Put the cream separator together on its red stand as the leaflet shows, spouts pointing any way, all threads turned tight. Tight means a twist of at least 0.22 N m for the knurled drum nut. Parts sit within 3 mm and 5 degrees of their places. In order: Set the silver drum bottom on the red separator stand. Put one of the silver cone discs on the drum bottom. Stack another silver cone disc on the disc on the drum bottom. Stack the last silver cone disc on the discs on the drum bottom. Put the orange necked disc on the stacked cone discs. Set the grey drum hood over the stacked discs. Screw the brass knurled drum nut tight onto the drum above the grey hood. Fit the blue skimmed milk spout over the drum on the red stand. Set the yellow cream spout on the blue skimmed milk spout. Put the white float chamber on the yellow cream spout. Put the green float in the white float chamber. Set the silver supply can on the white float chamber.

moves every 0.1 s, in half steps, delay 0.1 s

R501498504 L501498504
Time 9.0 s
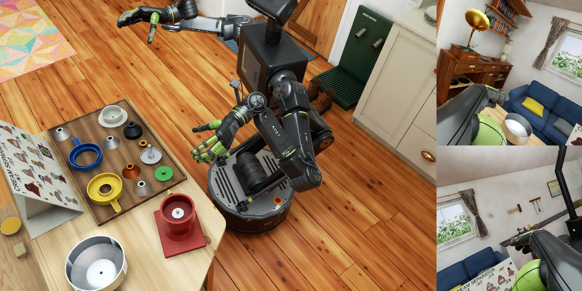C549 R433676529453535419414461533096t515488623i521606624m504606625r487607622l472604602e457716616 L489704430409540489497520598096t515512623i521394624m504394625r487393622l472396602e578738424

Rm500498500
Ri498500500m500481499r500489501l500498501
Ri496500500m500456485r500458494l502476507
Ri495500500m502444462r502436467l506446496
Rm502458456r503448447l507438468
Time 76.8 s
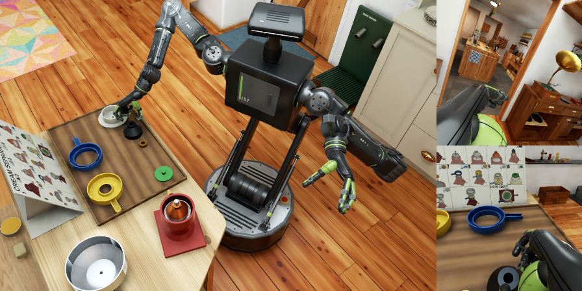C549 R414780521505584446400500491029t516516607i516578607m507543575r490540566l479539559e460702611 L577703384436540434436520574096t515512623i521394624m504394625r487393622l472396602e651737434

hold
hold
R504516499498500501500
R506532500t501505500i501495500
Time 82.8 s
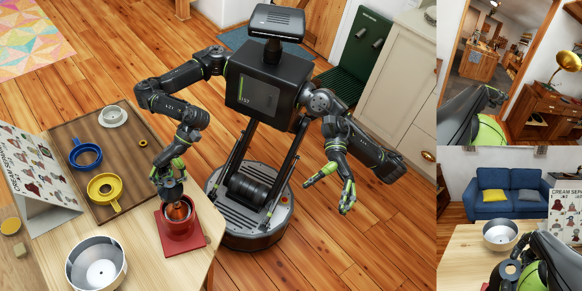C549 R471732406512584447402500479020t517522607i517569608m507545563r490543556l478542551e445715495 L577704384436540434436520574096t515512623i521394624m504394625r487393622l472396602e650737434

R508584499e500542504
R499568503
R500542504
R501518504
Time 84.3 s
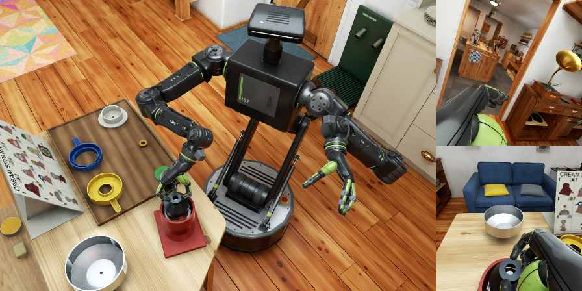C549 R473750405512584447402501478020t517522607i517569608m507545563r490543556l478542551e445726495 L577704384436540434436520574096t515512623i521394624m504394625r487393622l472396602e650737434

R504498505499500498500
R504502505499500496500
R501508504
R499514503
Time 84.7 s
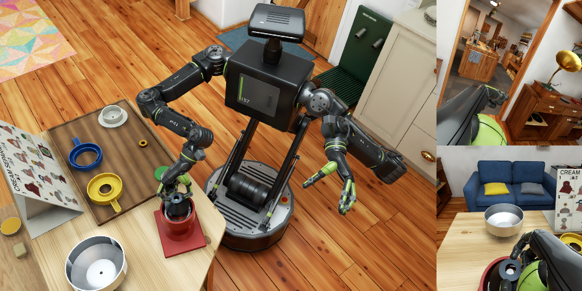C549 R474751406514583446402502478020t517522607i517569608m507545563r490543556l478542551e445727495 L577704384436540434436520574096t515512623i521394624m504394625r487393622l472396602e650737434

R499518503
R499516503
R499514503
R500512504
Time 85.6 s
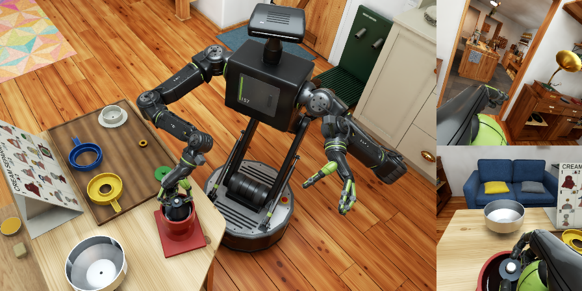C549 R473756405514583446402502478020t517522607i518569608m507545563r490543556l478542551e445730496 L577704384436540434436520574096t515512623i521394624m504394625r487393622l472396602e650737434

R499500503500496500500t499500500i500499500
Rt500498500i500502500
R499498503t499495500i499504500
R499486503500502500500t497493501i499508500m500499503r500499502l500499501
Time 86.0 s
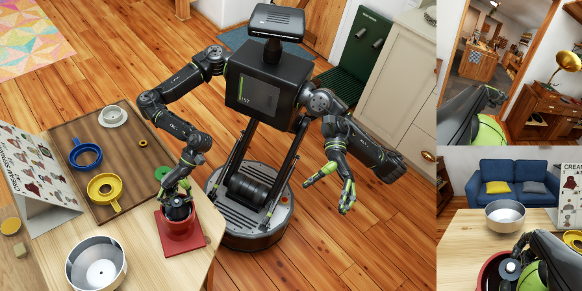C549 R473757406515583447403502477023t517520607i517571608m507545563r490543556l478542551e445730497 L577704384436540434436520574096t515512623i521394624m504394625r487393622l472396602e650737434

R501472502500504500500t498494500m500499507r500497504l501498505e502480493
R501462502t500498500i499504500m500498507r500499505l500499504
R501460504t501501499m500499507r500499503l501498504
R500474504m500500505r500501504l500499504
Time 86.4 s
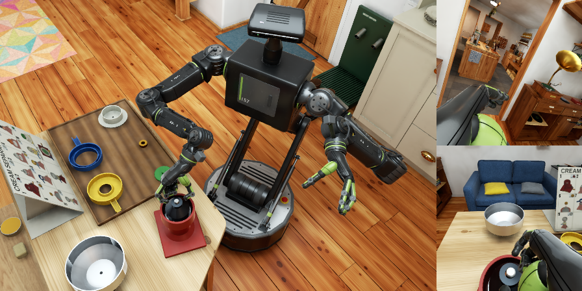C549 R473751406514583446402502478030t515515607i516578608m507543570r490541560l478540555e445727495 L577704384436540434436520574096t515512623i521394624m504394625r487393622l472396602e650737434

R499488503l501499504
Rr500501503
Rr500500502
Rl500500501
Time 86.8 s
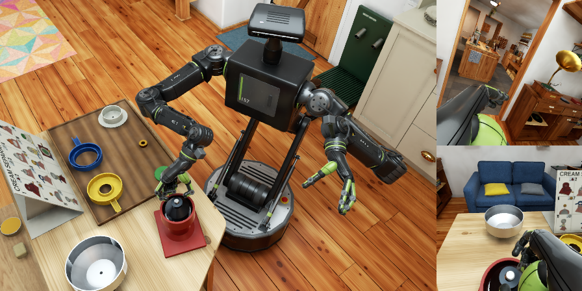C549 R473749406514583446402502478029t516516607i516577608m507544574r490541565l479539559e445726495 L577704384436540434436520574096t515512623i521394624m504394625r487393622l472396602e650737434

Rr500499501
hold
R501500502r500499501
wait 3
R473496502504504499500i500499500
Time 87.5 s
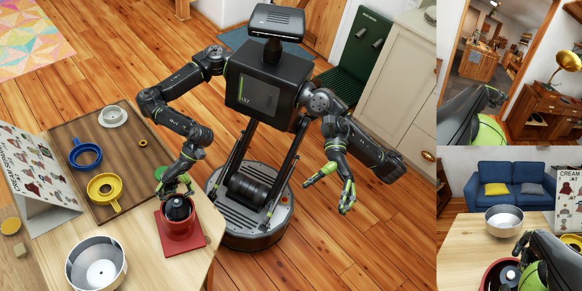C549 R474749405514583446402502478029t516516607i516577608m507544574r490540566l479539559e445726495 L577704384436540434436520574096t515512623i521394624m504394625r487393622l472396602e650737434

R445496502508508499500
R420496503514512499500
R405500509519514499500e487478511
R398504520520518501500
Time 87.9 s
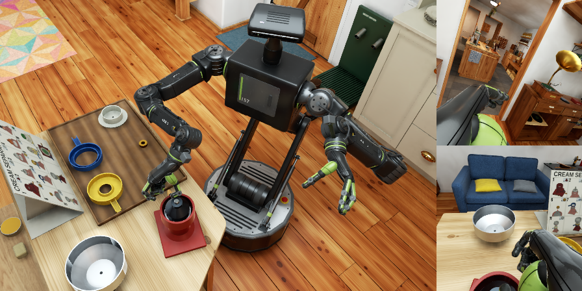C549 R461749406511587453401504485029t516516607i516577608m507544574r490540566l479539559e444725497 L577704384436540434436520574096t515512623i521394624m504394625r487393622l472396602e650737434

R400508535522520500500
R410514550522518500500
R419522563522518500500
R433528577520516501500e474504542
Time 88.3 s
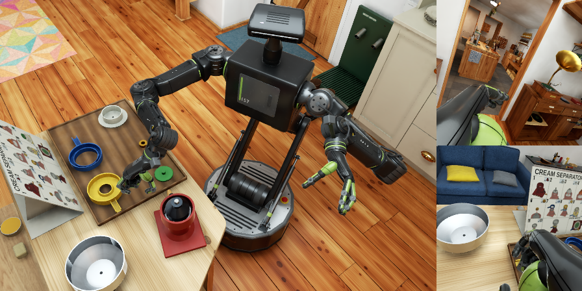C549 R440753415505594467400506500029t516516607i516577608m507544574r490540566l479539559e440722501 L577704384436540434436520574096t515512623i521394624m504394625r487393622l472396602e650737434

R448532587518516502500e470504550
R461534594517516500500e472508554
R468536596519516499500e475512552
R476534597517512500500
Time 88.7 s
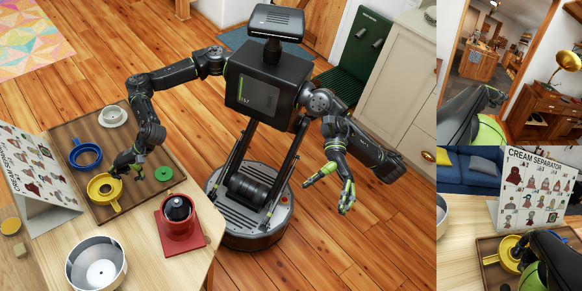C549 R429760434502598479401505513029t516516607i516577608m507544574r490540566l479539559e433724512 L577704384436540434436520574096t515512623i521394624m504394625r487393622l472396602e650738434

R483536599515510501500e476504565
R488534601511508500500e476494576
R493532604508508499500e480498581
R498534606508506499500e485506583
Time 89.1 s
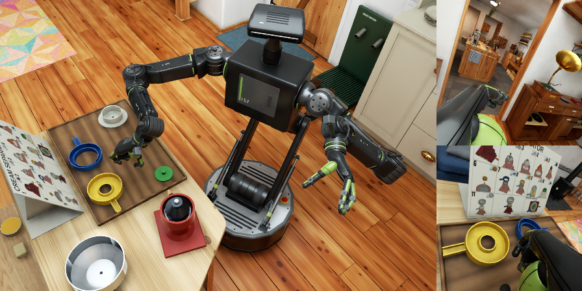C549 R425768456500599488402503520029t516516607i516577608m507544574r490540566l479539559e428724527 L576704384436540434436520574096t515512623i521394624m504394625r487393622l472396602e650737434

R504534604506506500500e491508581
R507534602506506500500e494504584
R509532601508506499500
R510532603508506499500
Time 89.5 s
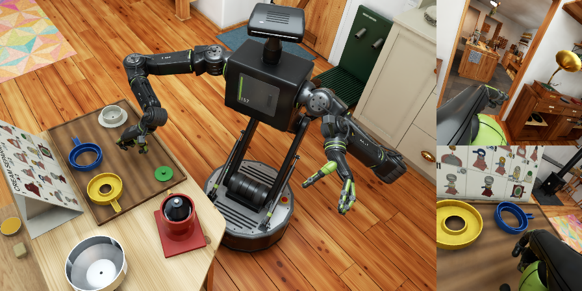C549 R426776478500600493403502525029t516516607i516577608m507544574r490540566l479539559e426725545 L576704384436540434436520574096t515512623i521394624m504394625r487393622l472396602e651737434

R510534603508504499500
R510540597506504500500
R509546584506506500500
R507550557
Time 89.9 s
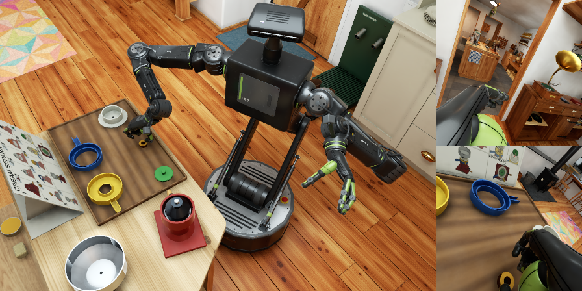C549 R428784500500600498404500528029t516516607i516577608m507544574r490540566l479539559e427725563 L576703384436540434436520574096t515512623i521394624m504394625r487393622l472396602e651737434

R503546531
R501528513502500499500
R500508504
hold
